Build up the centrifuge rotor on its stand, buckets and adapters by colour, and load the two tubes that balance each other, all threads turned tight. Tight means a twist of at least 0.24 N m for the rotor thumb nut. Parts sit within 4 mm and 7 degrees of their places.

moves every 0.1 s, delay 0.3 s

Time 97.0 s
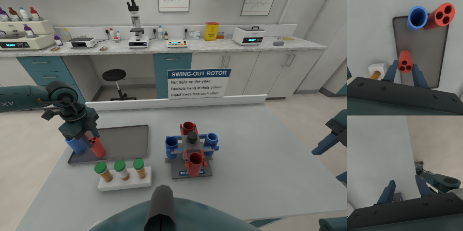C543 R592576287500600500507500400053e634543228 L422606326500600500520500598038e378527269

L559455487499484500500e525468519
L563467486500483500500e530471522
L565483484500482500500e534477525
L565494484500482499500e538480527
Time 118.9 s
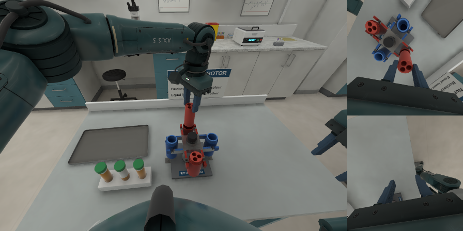C543 R592576287500600500507500400053e634543227 L516575339500600500447500585038e452514300

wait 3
L500502501
L500504501
L500505500
L500505500
L500506500
L500506500
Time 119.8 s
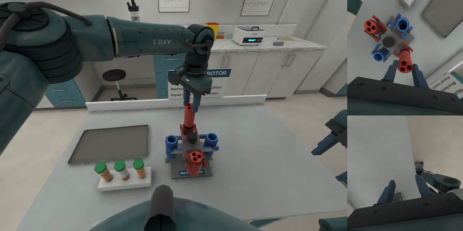C543 R592576287500600500507500400053e634543227 L516576340500600500447500585038e452514301

L500504500
hold
hold
L500508500
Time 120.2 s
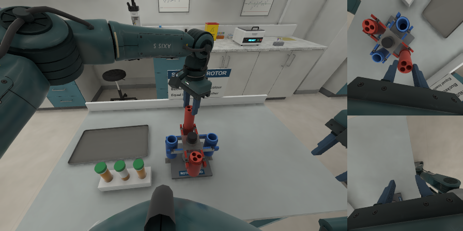C543 R592576287500600500507500400053e634543227 L516578340500600500447500585038e452515301

L500518499
L500528499
L500532500
L500532500
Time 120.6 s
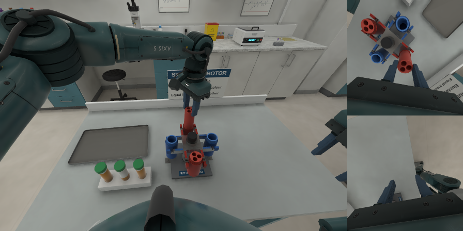C543 R592576287500600500507500400053e634543228 L516581340500600500447500585038e451516301

L500525500
L500517500
L500510500
L500504500
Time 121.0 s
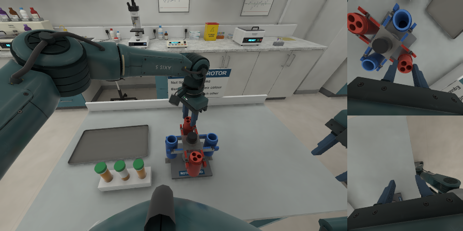C543 R592576287500600500507500400053e634543227 L516594339500600500447500585038e452522303

L500501500500500500510
L500500500500500500509
hold
hold
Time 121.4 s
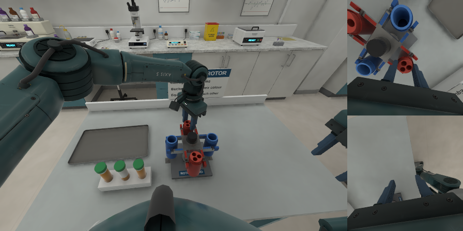C543 R592576287500600500507500400053e634543227 L516597339500600500447500585038e452525304

hold
hold
L500489500
L499478499
L495474495
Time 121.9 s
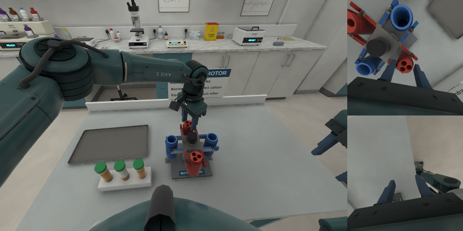C543 R592576287500600500507500400053e634543227 L516597340500600500447500585047e452525304

L487478489
L473488477e466479495
L460499466e453479493
L452507459499499500500
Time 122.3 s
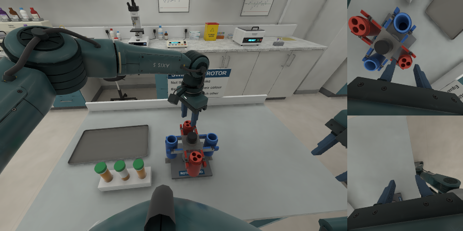C543 R592576287500600500507500400053e634543227 L514589338500600500448499585047e450521303

L449511457
L449514456499500500500
L449516457
L452515459
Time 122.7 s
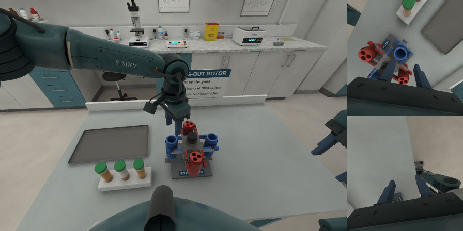C543 R592576287500600500507500400053e634543227 L500589326500600501447499585047e433513300

L457513463e461497479
L472509475
L485505487
L495502496
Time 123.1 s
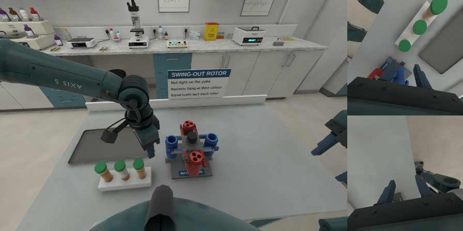C543 R592576287500600500507500400053e634543227 L477595307500600500447500585047e411511293

hold
hold
hold
hold
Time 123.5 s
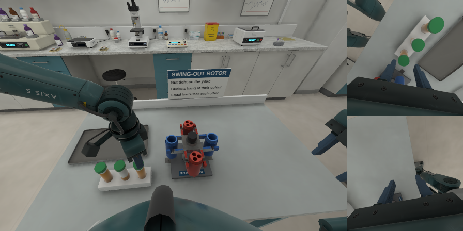C543 R592576287500600500507500400053e634543228 L471597302500600500447500585047e404510288

L501506498
L502513496
L501517496
L501516499
L500512500
L500507500
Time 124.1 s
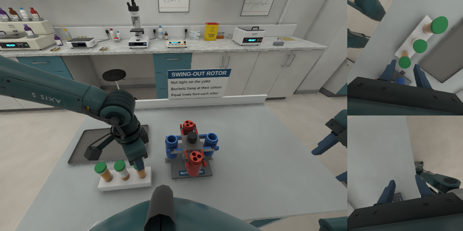C543 R592576287500600500507500400053e634543228 L472599301500600500447500585047e405511289

L500503500
hold
hold
hold
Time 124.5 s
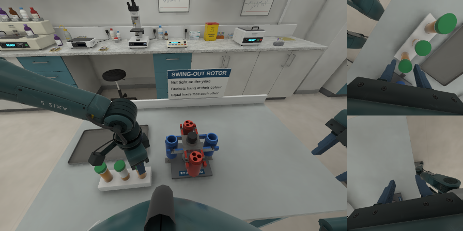C543 R592576287500600500507500400053e634543228 L472604300500600500447500585047e406514291

L500500500500500500481
hold
hold
hold
hold
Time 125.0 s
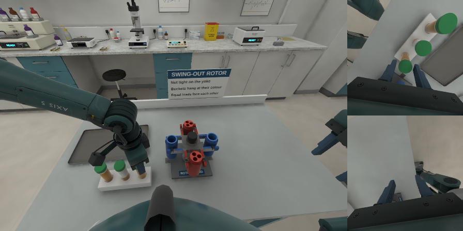C543 R592576287500600500507500400053e634543228 L472604300500600500447500585041e406514291

hold
L500494500500500500494
L500483500
L500469500
L500455500
L503447501e495475483
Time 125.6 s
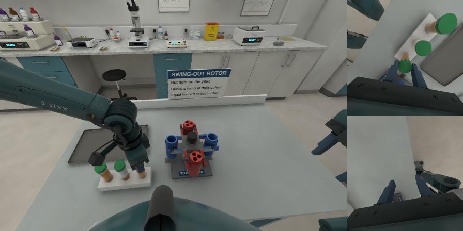C543 R592576287500600500507500400053e634543228 L472604300500600500447500585033e406514291

L506445502e500474484
L518446506
L536447513
L552456518
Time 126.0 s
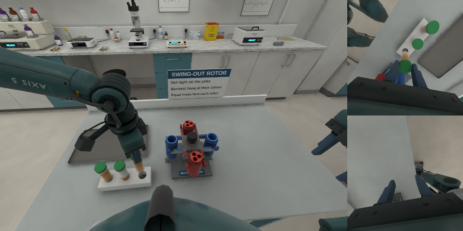C543 R592576287500600500507500400053e634543228 L472590300500600500447500585033e403506285

L561472521
L563487522e561495518
L562496522e562501516
L563501522e563508513
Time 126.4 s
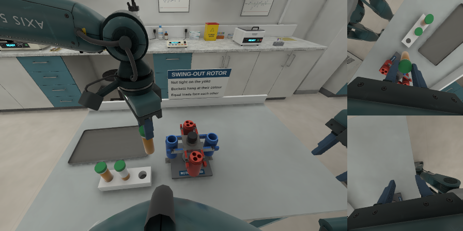C543 R592576287500600500507500400053e634543228 L485565305500600500447500585033e414497286

L564502523e565513509
L560502522
L553502520
L539507515
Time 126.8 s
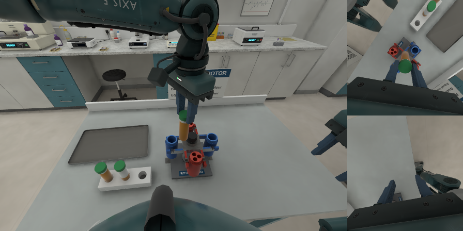C543 R592576287500600500507500400053e634543228 L512562314499600499447501585033e440498293

L522514510
L508515505
hold
hold
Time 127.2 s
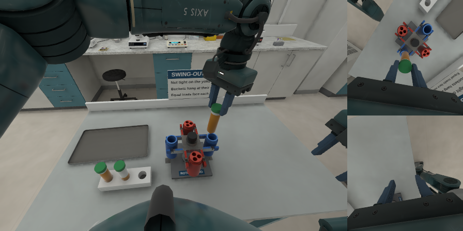C543 R592576287500600500507500400053e634543228 L534563321500600499447501585033e464505294

hold
hold
hold
hold
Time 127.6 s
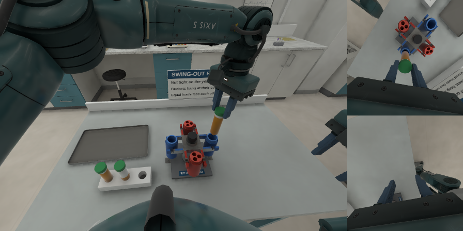C543 R592576287500600500507500400053e634543227 L536567322500600499447500585033e466507294

hold
L500511500
L499523500
L499534500
L500539500
L500537500
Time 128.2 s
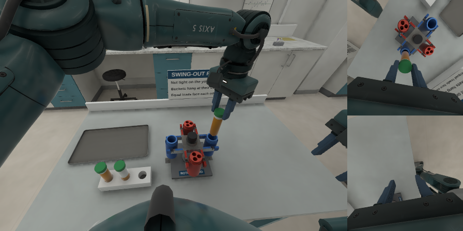C543 R592576287500600500507500400053e634543228 L536568323500600500447500585033e466508294

L500532500
L500522500
L500513499
L500505500
